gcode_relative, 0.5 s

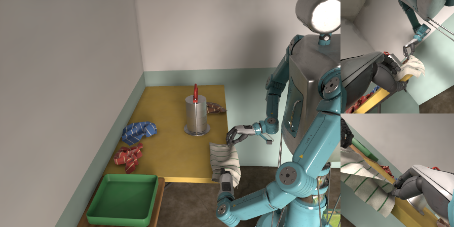R 374 -108 28, 66 10 -74, 74 11 67, 0, tips 14 39 124, 23 49 125, 4 47 125. L 401 138 -3, 6 -76 -64, -5 64 -77, 35, tips 15 -22 124, 21 -72 125, 4 -72 125. Base. Camera 447 1077 865, 16 -86 -48, -99 -13 -8

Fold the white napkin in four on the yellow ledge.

T1 G91 G1 X0.0 Y0.0 Z0.0 A0.0 B0.0 C0.0 S0.4
T2 G91 G1 X-17.0 Y-11.1 Z2.7 A0.0 B0.0 C0.0 S35.3
